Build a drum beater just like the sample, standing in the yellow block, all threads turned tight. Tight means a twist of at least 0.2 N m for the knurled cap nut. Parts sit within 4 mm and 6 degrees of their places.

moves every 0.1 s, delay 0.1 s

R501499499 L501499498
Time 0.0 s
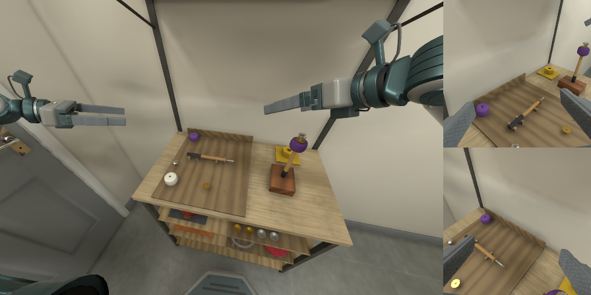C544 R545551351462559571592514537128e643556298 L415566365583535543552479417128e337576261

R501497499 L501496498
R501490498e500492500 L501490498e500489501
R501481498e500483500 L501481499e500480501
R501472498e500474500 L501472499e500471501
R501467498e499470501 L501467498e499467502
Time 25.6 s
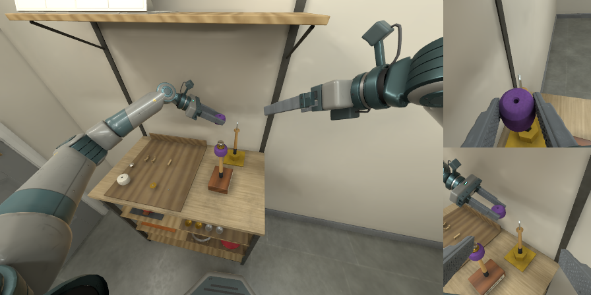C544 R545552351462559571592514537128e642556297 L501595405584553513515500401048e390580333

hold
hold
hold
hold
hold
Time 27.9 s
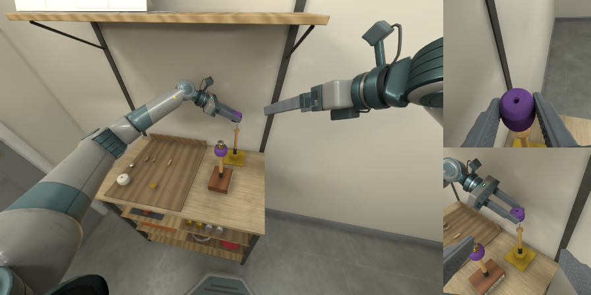C544 R545552351462559571592514537128e642556297 L520593406584553512514499401048e404579340

L504505499
L501507499
L499509499
L499513499
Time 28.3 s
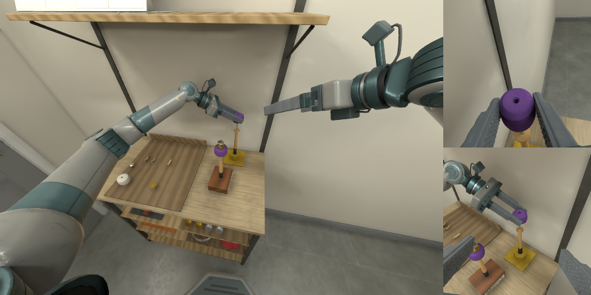C544 R545552351462559571592514537128e642556297 L522595406584552512514500401048e406579340

L499517499
L499522499
L499525499
L499523498
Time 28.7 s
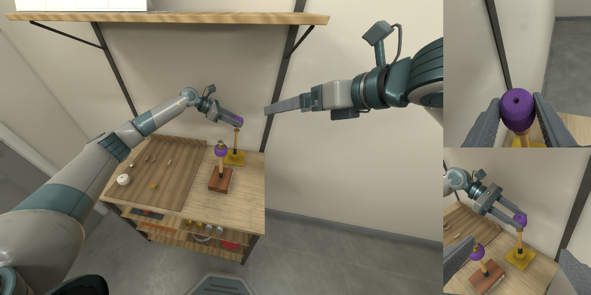C544 R545552351462559571592514537128e642556297 L522601406584552512514500401048e406582339

L499519498
L499511498
hold
hold
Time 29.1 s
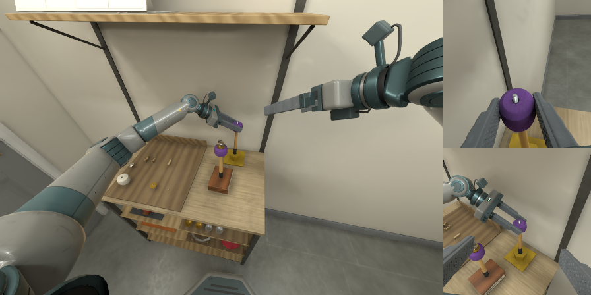C544 R545552351462559571592514537128e642556297 L522608406584552512514500401048e406586338

hold
L500500499500500500524
hold
hold
hold
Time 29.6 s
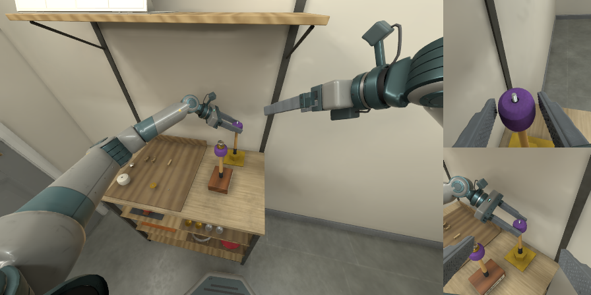C544 R545552351462559571592514537128e642556297 L522608406584552512514500401073e406587338

hold
hold
L499498499
hold
hold
L499498499
hold
L499498499
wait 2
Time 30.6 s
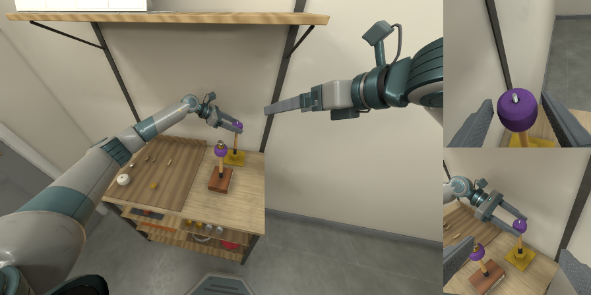C544 R545552351462559571592514537128e642556297 L522608406584552512514500401072e406587338

L491497498500500500497
L482495496
L468492494
L458491491
L452497486500499500500
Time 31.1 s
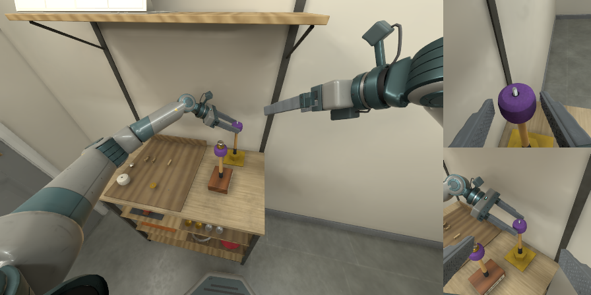C544 R545552351462559571592514537128e642556297 L517607406584553512514500401069e402586337

L450505480500498500500
L448515474499493501500e448505468
L446521471499488501500e442503461
L444525469499484502500
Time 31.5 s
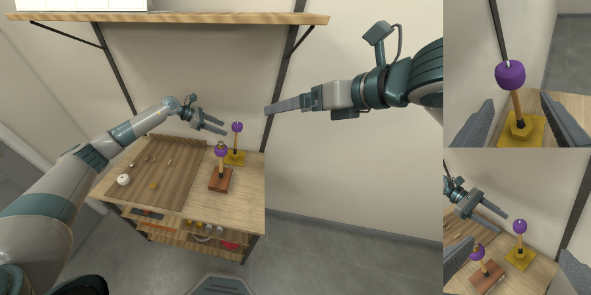C544 R545552351462559571592514537128e642556297 L501608400584553515518500402069e387587329

L444526468499482501500
L444526468498480501500
L444527468498480501500
L445527468498480502500
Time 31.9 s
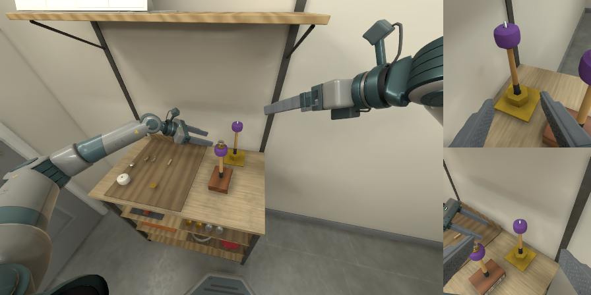C544 R545551351462559571592514537128e643556297 L482616391578555531538499407069e366586313

L444527468499480502500
L444526467499479502500
L444526467499479502500
L444526467498479501500
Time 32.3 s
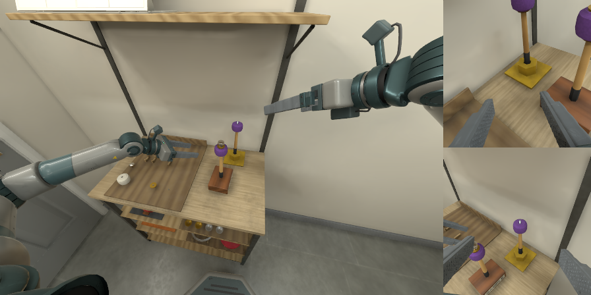C544 R545552351462559571592514537128e643556297 L462626380567557548559499419069e352584294

L443527468498479501500
L443527468498479502500
L445526469499480502500
L457520475499484502500
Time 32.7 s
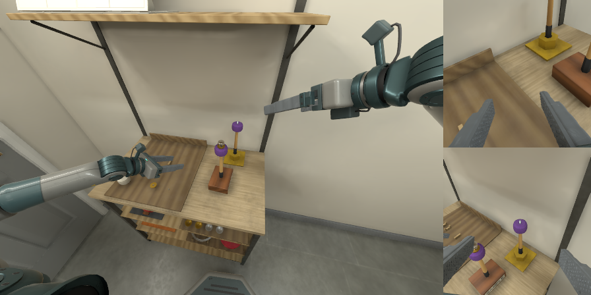C544 R545552351462559571592514537128e643556297 L443635370552559562577498436069e342581276

L470514482500489501500
L480508488500493501500
L485507490500494501500
L486506491500495501500e498501489
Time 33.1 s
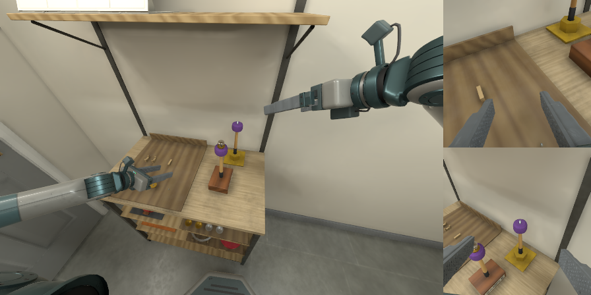C544 R545552351462559571592514537128e643556298 L431641363541560568586499449069e339577267

L486506490500494500500e499509483
L485507490499494500500e500515479
L483508489499494500500e500517475
L480509488500495501500e500516471
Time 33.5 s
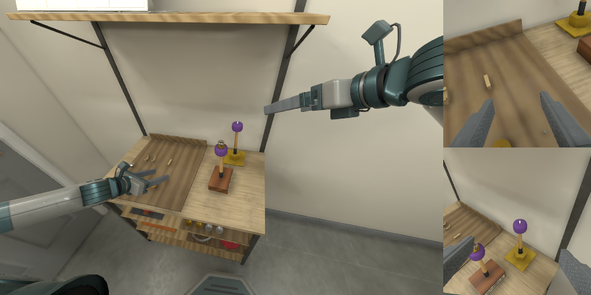C544 R545552351462559571592514537128e643556297 L426644360537561571589499455069e338578261

L477510486500495501500e501515468
L476510485500495501500e501514466
L476511485500495501500e502514466
L477510485e502510468
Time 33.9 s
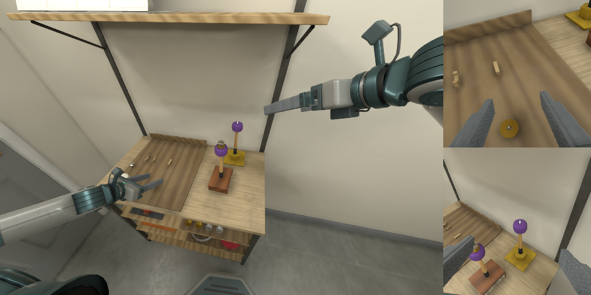C544 R545552351462559571592514537128e643556298 L419647356532561572591499460069e338582251

L481508487e502507473
L488505491
hold
hold
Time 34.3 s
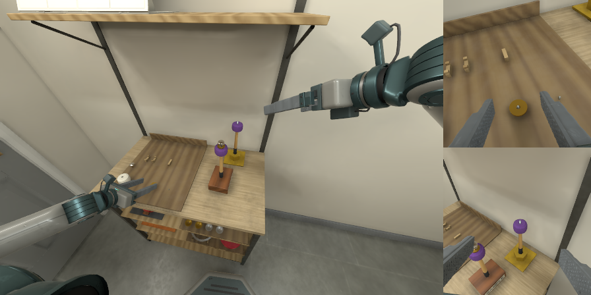C544 R545552351462559571592514537128e643556298 L412650352530561573593500462069e338585242

hold
hold
hold
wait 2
L502499499
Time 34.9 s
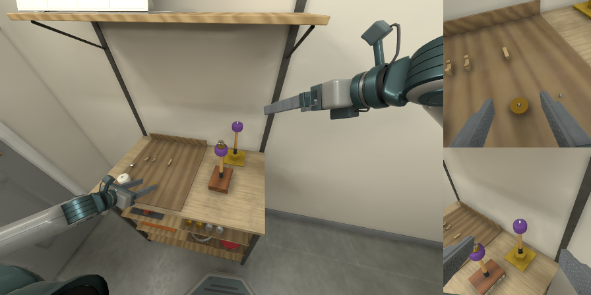C544 R545552351462559571592514537128e643556298 L412650352530561573593500462069e338585241

hold
hold
hold
L501504502500499500479
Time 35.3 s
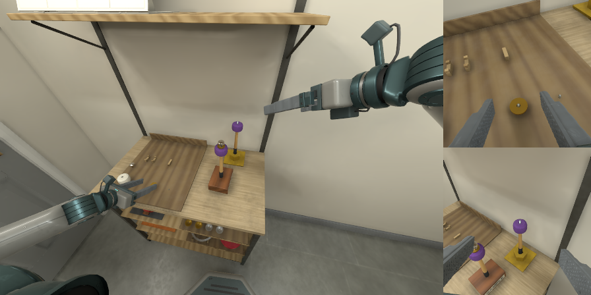C544 R545552351462559571592514537128e643556298 L412651352530561573593500462069e338585241

L502508505e506518501
L504514509e511529501
L505517511e514534501
L505517511e515533502
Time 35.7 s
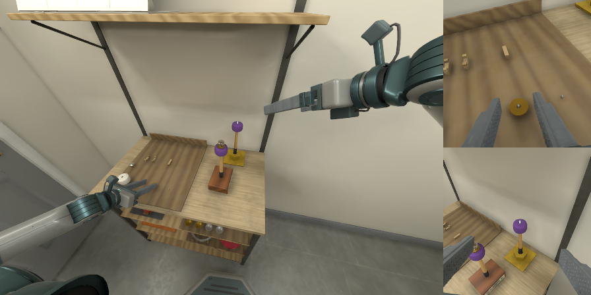C544 R545552351462559571592514537128e643556298 L413654354529561573593500463048e340590241

L505514509e513527502
Le508516502
L502503501
hold
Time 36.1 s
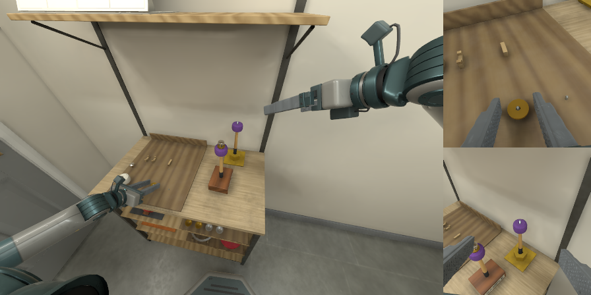C544 R545552351462559571592514537128e643556298 L414658357529561573593500463048e344599241

hold
L501499499500500500460
L501499499500500500460
L501499499500500500466
L500499499
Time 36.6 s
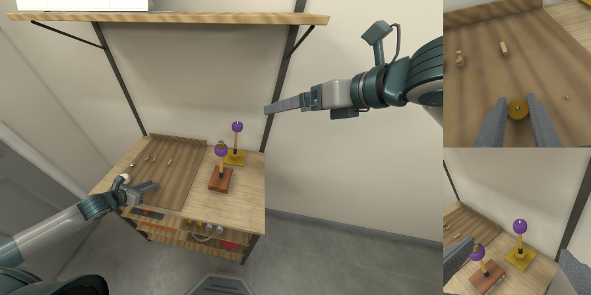C544 R545552351462559571592514537128e643556298 L414659357529561573593500463030e344600241

L500498499
L500490499e501501499
L501481501e502503499
L506470506e505510503
L513462512e506511514
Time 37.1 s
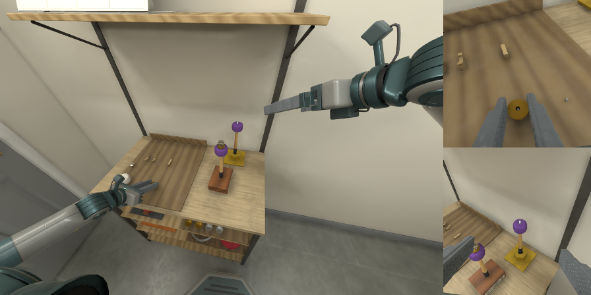C544 R545552351462559571592514537128e643556298 L414656357529562573593500463030e345600241

L522455520
L528450527
L533449531
L536449532
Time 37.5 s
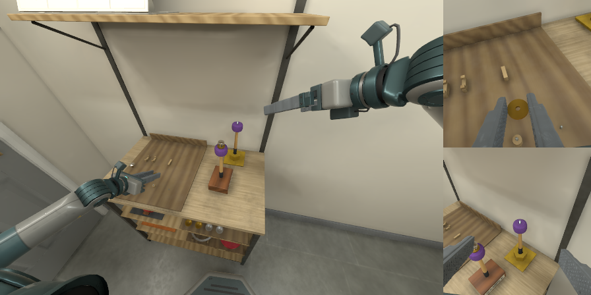C544 R545552351462559571592514537128e643556298 L420643364529562573593500463030e347604249

L541452531
L546454529
L551459527
L555462525
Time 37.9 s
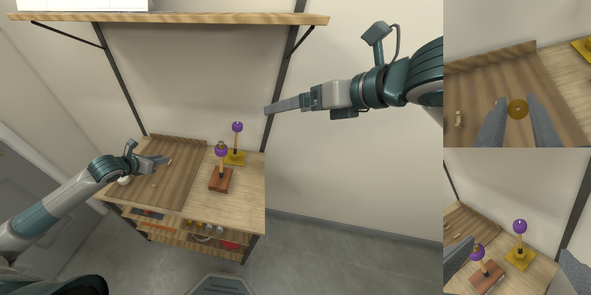C544 R545552351462559571592514537128e643556298 L433627374529562573593500463030e355611269

L559466522e549511573
L561468521e552505571
L562470519e556502567
L563472518
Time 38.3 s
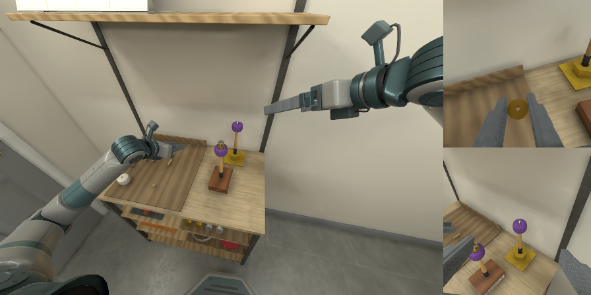C544 R545552351462559571592514537128e642556297 L452615383529562573593500463030e371616293

L564474517
L564476516
L565476515
L565477515
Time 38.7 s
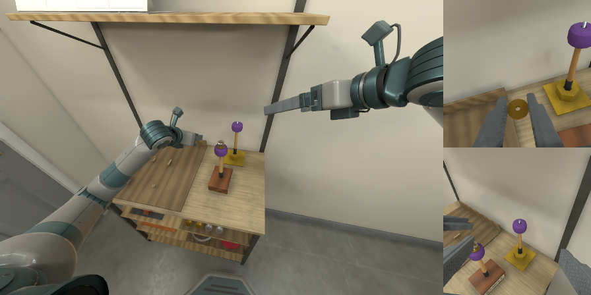C544 R545552351462559571592514537128e642556297 L473607389529562573593500463030e392616313

L565478514e559481541
L566479513e547466542
L564480512e537456541
L559482511e532454536
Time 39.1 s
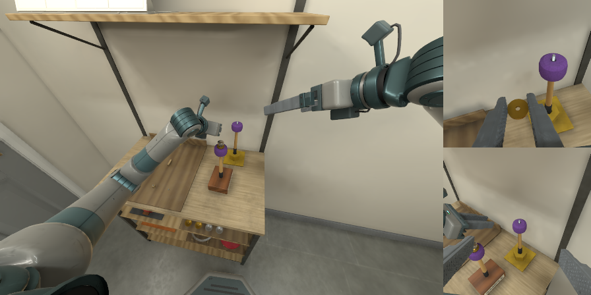C544 R545552351462559571592514537128e642556297 L495600394529562573593500463030e412611328

L547486509e525460528
L533490506e520473518
L518494503
hold
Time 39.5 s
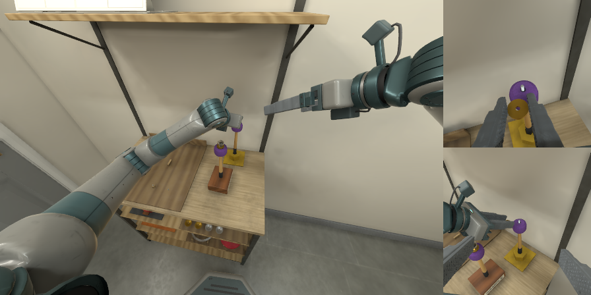C544 R545552351462559571592514537128e642556297 L513595398528562573593501464030e421597338

hold
hold
hold
hold
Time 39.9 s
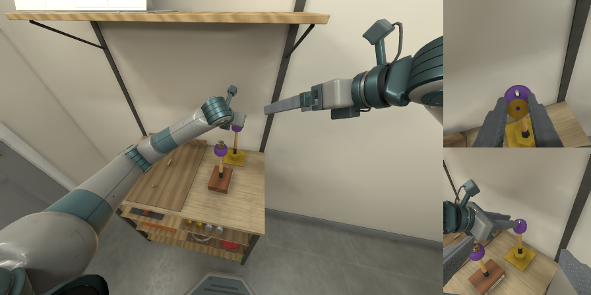C544 R545551351462559571592514537128e642555297 L515594398529562573593500463030e423595339

hold
hold
L498499499
L497499499
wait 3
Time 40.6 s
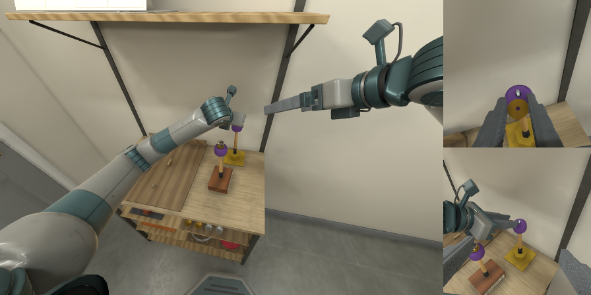C544 R545551351462559571592514537128e642556297 L514594399529562573593500463030e422595339

L501499504
L504499509
L507500517
L509500521
L508501520
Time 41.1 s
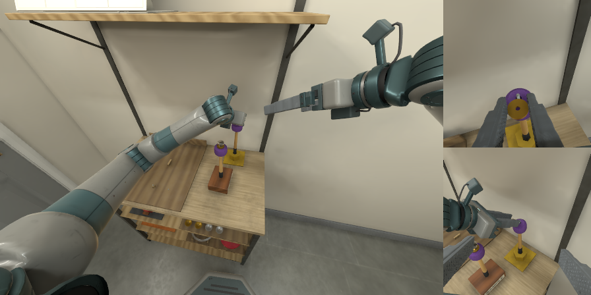C544 R545551351462559571592514537128e642556297 L516595401529562573593500463030e424595340

L506501516
L503503509
L501504504
L500505500
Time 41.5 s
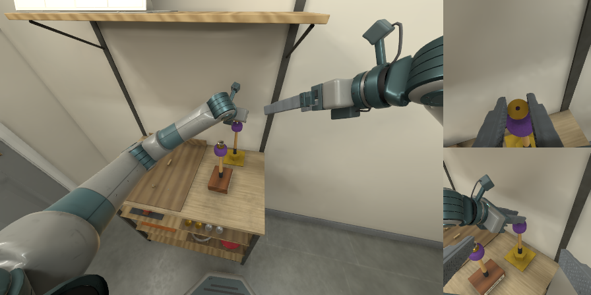C544 R545552351462559571592514537128e642556297 L518595408529562573593500463030e426594340

L500506499
L499507499
L499506499
L498504499
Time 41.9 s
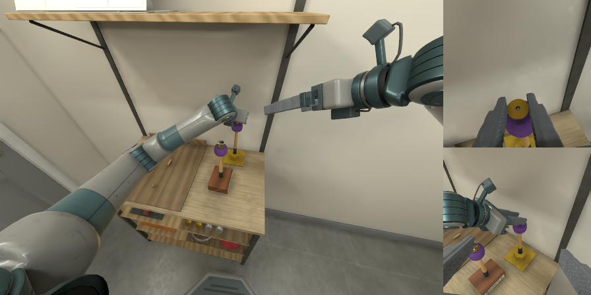C544 R545551351462559571592514537128e642555297 L519598408529562573593500463030e426595340

hold
hold
hold
L499499498500500500520
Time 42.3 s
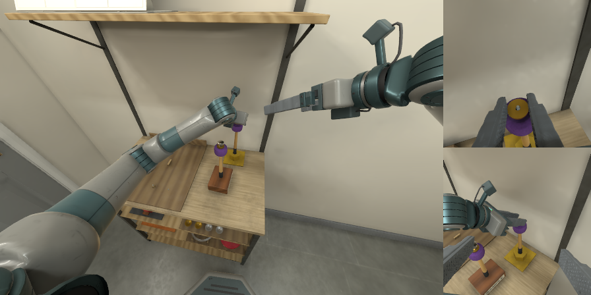C544 R545551351462559571592514537128e642556297 L519599408529562573593500463030e426596339

hold
hold
hold
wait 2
L497495493500500500496
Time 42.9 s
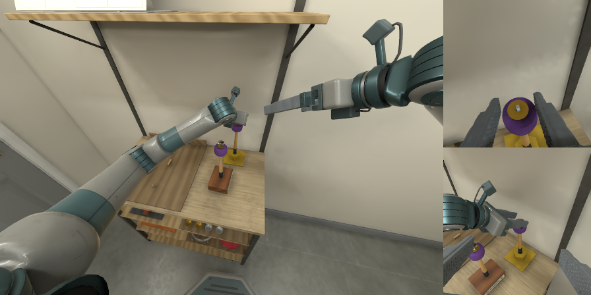C544 R545552351462559571592514537128e642556297 L519599408529562573593500463050e426596339

L493491486
L485487477
L477487472
L463495474499498499500
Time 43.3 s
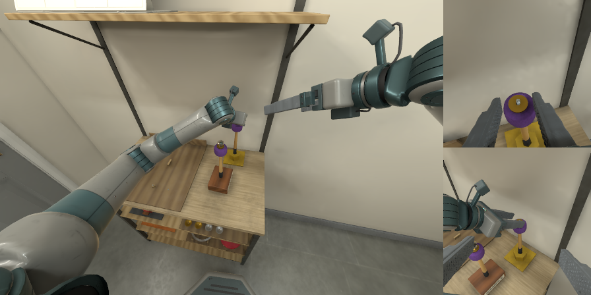C544 R545552351462559571592514537128e642556297 L516596403529562573593500463046e424596339

L451505481497495499500
L441516489494489497500
L436522493491484496500e458504485
L434526495489480494500e456496486
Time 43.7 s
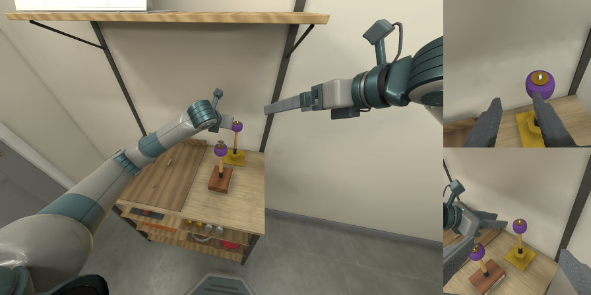C544 R545551351462559571592514537128e642556297 L500598397525564573595497470046e413598336

L433525496487478494500e453487488
L433527495486476493500e458489487
L433526495486476493500e459489486
L434526494486476493500e461490484
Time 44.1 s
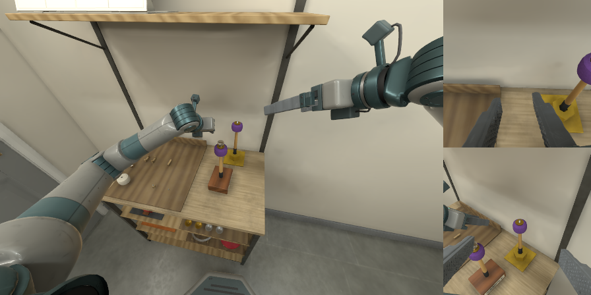C544 R545552351462559571592514537128e642556297 L478608396512573568599486496046e398596331

L434526494486476493500e464494482
L434526494486475493500e468499480
L434527494486475493500
L435526494486475493500
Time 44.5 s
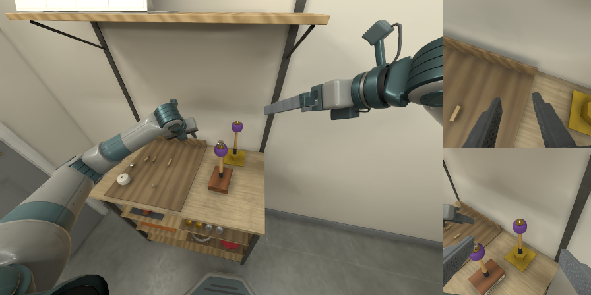C544 R545552351462559571592514537128e642556297 L456617394501582557594480527046e385594325

L435526493486476493500
L436525493486476493500
L436525493487476493500
L436525493487475493500
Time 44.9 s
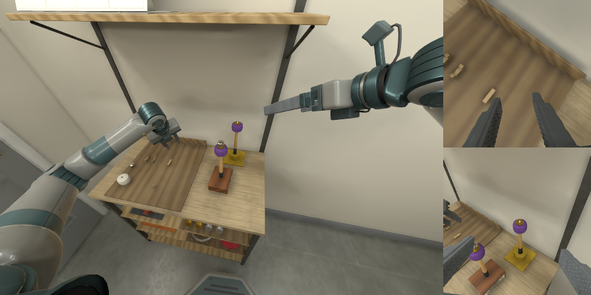C544 R545552351462559571592514537128e643556297 L434626393495591542581479555046e376595317

L437525492487475493500
L438525492486476493500
L438525492486476493500
L438524492486476493500
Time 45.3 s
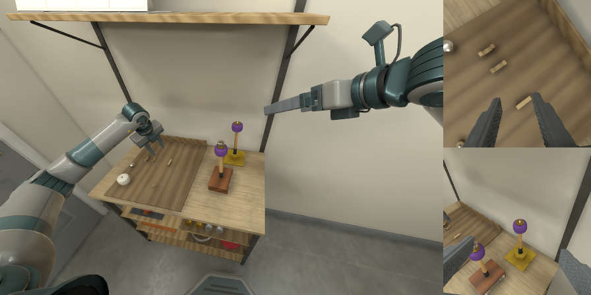C544 R545552351462559571592514537128e643556297 L413635390493597525559484579046e369595310

L438524493487476494500
L439524493487477494500
L439523493489479495500
L442522494491483496500
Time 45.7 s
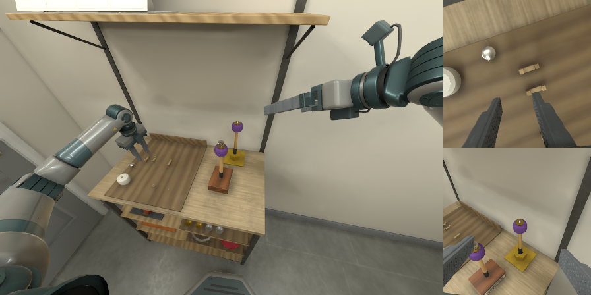C544 R545552351462559571592514537128e643556297 L392644388497600508534494594046e365594306

L446520495494488497500
L457516496496493498500
L469511496
L483506498500498500500
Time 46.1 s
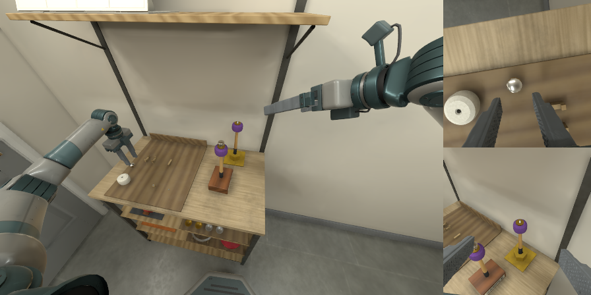C544 R545552351462559571592514537128e643556297 L375651387501600500521500598046e362593303

L492502498
hold
L500499499500500501500
hold
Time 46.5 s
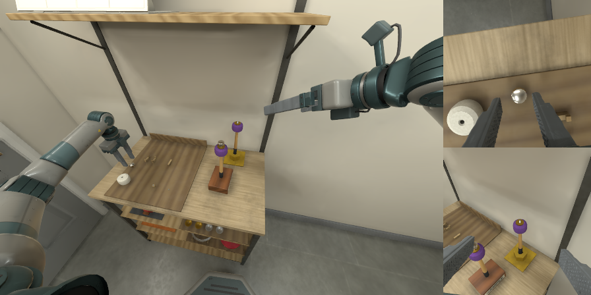C544 R545552351462559571592514537128e643556297 L372652387501600500520500598046e361593303

hold
L500504499
L500509500
L500516500
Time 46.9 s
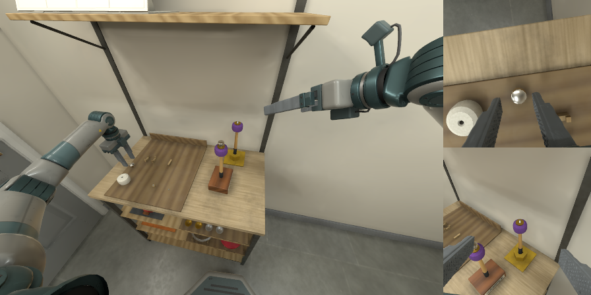C544 R545552351462559571592514537128e643556297 L372653387500600500520500598046e361593303

L501520501
L501519501
L501516500
L501509500501500501500
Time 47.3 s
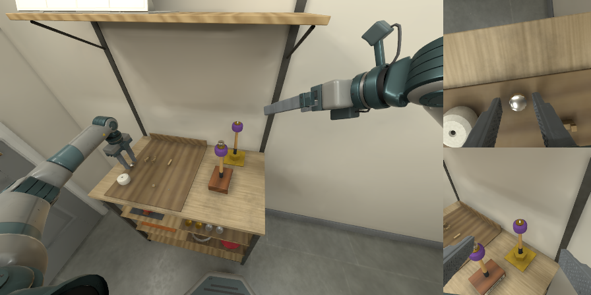C544 R545552351462559571592514537128e643556297 L372659388500600499520501598046e363595303

hold
hold
hold
hold
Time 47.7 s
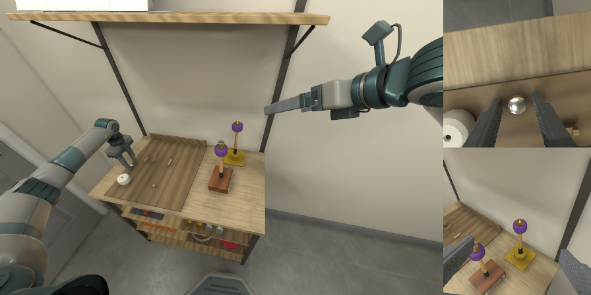C544 R545552351462559571592514537128e643556297 L372661388499600500520500598046e363596303

hold
hold
L502498499
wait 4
L500499499500500500460
L500499499500500500460
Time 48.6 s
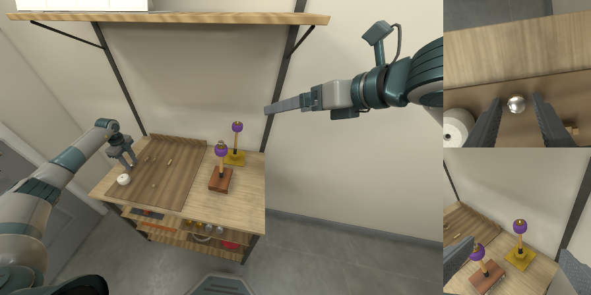C544 R545552351462559571592514537128e643556297 L372661388499600500520500598046e363596303

L500499499500500500460
L501499499500500500490
L501494499500500500490
L502486499500500500490
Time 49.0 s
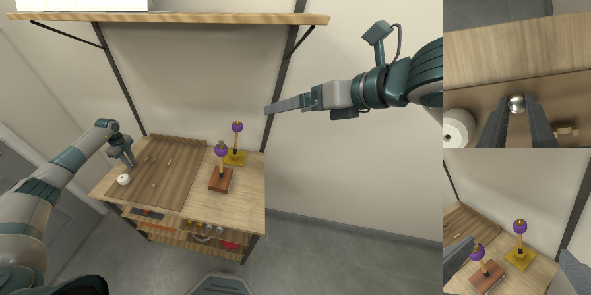C544 R545552351462559571592514537128e643556297 L372661388499600500520500598025e363596303

L508476500
L518468501
L533464503
L547463504500499500500
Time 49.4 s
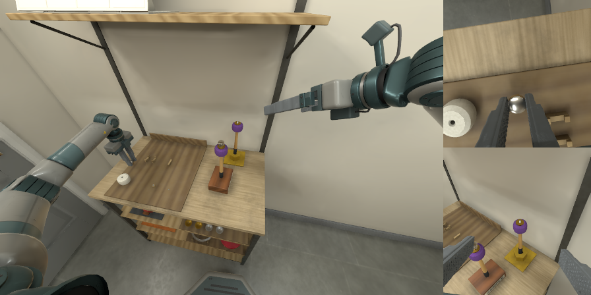C544 R545552351462559571592514537128e643556297 L376654388499600500520500598025e363594304

L556464505500498500500
L561465506500496499500e516487526
L562466506500496499500e514476529
L562466506500495499500e513467531
